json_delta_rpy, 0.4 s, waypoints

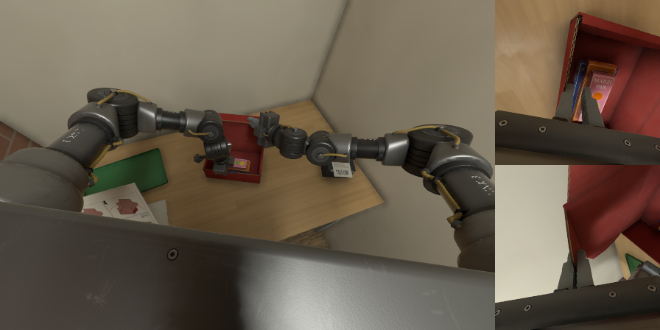R 592 61 1050, 65 67 -35, -47 0 -88, 2. L 486 154 861, 18 -1 -98, 98 0 18, 14. Base. Head 8 60. Camera 116 8 1564, 49 7 -87, 14 -99 0

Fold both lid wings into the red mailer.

{"right": {"position": {"x": 1.5, "y": -1.1, "z": -35.4}, "rotation": {"roll": -0.1, "pitch": -37.4, "yaw": -0.7}, "grip": 0.00}, "left": {"position": {"x": -0.4, "y": 0.4, "z": -0.8}, "rotation": {"roll": 0.0, "pitch": 0.1, "yaw": 0.0}}}
